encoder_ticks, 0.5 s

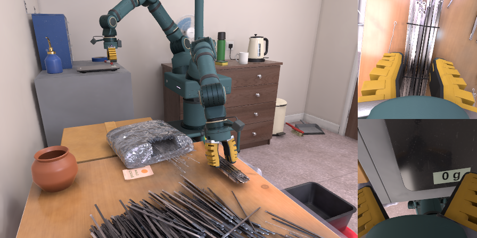R joints -33 39 -9 93 -14 58 35, 536 26 954, 0 0 -100, 0 -100 0, 87. L joints 58 64 -27 33 8 49 30, 341 870 736, -3 33 -94, 100 8 0, 36. Torso joints 9. Camera 695 1439 1104, -34 -88 -33, -93 36 -2
1668,2493,1944,3102,1884,2710,2441,87,2703,2780,1736,2429,2134,2604,2388,36,9

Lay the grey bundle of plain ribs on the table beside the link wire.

1668,2493,1944,3102,1884,2711,2441,87,2718,2819,1738,2380,2136,2606,2395,57,9
